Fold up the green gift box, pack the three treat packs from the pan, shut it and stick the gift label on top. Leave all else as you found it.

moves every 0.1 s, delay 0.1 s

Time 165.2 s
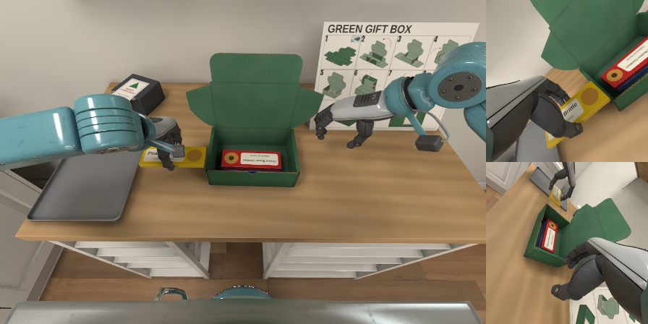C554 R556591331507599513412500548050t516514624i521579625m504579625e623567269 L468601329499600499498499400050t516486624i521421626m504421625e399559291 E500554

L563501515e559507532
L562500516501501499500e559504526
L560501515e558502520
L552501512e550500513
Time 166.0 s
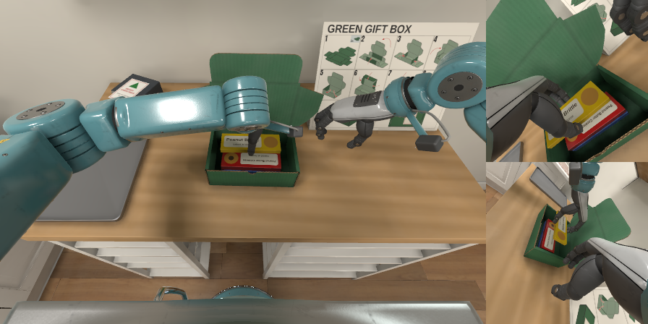C554 R556591331507599513412500548050t516514624i521579625m504579625e623567269 L509602340499600500497500400050t515486625i521421626m504421625e436561305 E500554

L499500500
hold
hold
L500502500
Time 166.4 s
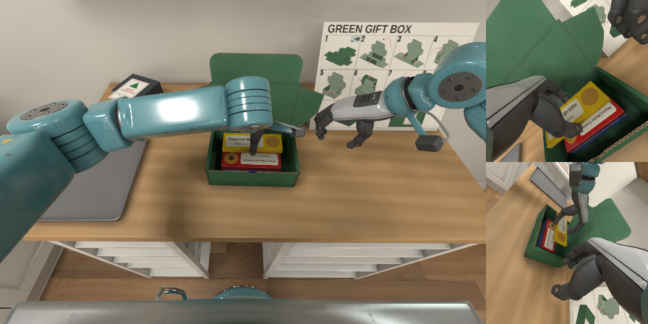C554 R556591331507599513412500548050t516514624i521579625m504579625e623567269 L509602340499600500497500400050t515486625i521421626m504421625e436561305 E500554

L500514500
L500526500
L500530500
L500527499
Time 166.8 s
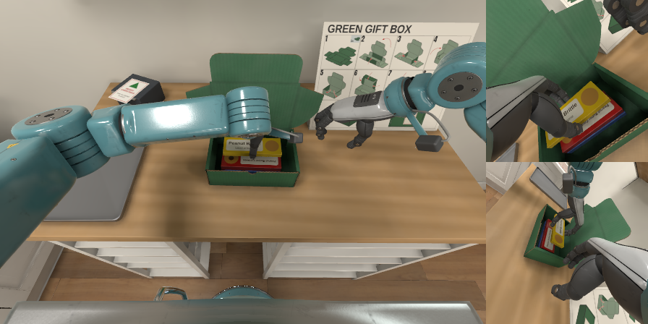C554 R556591331507599513412500548050t516514624i521579625m504579625e623567269 L509608340499600500497500400050t515486625i521421626m504421625e436564304 E500554

L500520499
L500513500
L500507500
hold
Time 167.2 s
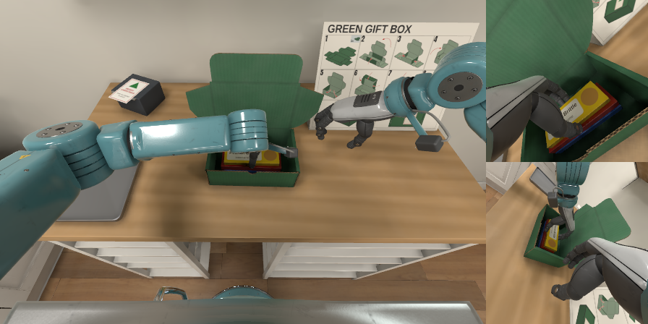C554 R556591331507599513412500548050t516514624i521579625m504579625e623567269 L509616340500600500497500400050t515486625i521421626m504421625e436568302 E500554

hold
L500500501500500500500
hold
hold
L500501500
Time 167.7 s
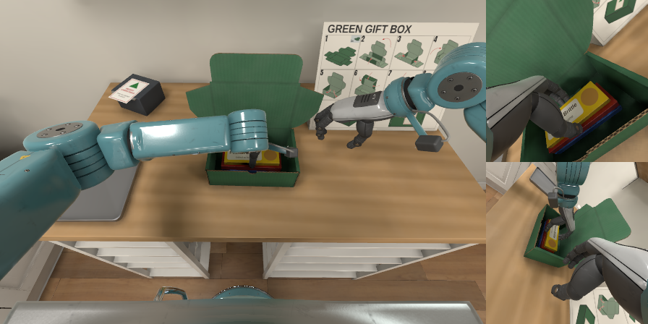C554 R556591331507599513412500548050t516514624i521579625m504579625e623567269 L510616340500600500497500400050t515486625i521422626m504421625e436568302 E500554

L500500500
hold
hold
hold
L500500500
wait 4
Rt500495500i500505500m500505500 Lt500490499i500505499m500503499
Lt500499500i500501500m500501500
Lt500501500i500499500m500499500
Lt500501500i500499500m500499500
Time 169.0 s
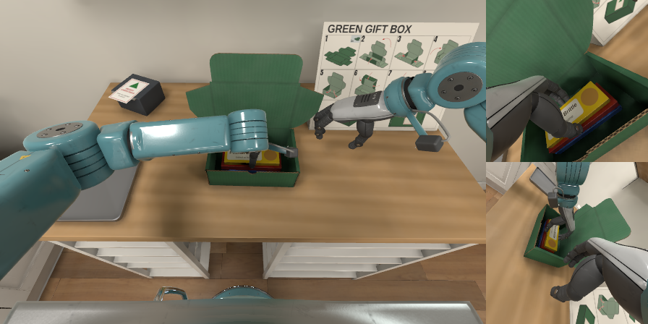C554 R556591331507599513412500548059t515510624i521584625m504584625e623567269 L510616340500600500497500400053t515488625i521420626m504420625e436568302 E500554

Lt500502500i500498500m500498500
Lt500502500i500497500m500497500
Lt500506500i500494500m500494500
Lt500504500
hold
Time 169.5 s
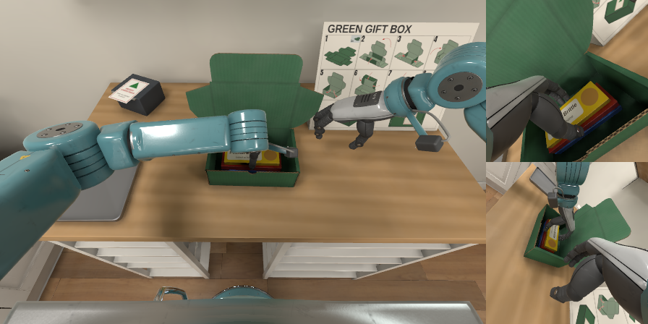C554 R556591331507599513412500548059t515510624i521584625m504584625e623567269 L510616340500600500497500400064t515493625i521414626m504414625e436568302 E500554

hold
L500498500
L500493500499500500500
L499485500
L500475499
